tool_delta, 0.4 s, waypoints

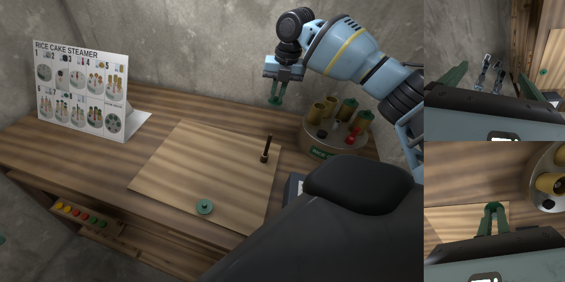R 205 364 561, 0 100 0, 97 0 -24, 13. L -292 247 43, 0 100 0, 61 0 79, 110. Base. Head -36 45. Camera 538, 0 71 71, 100 0 0

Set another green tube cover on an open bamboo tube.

R550632482500500500496 L500500500 B500500500 E500500
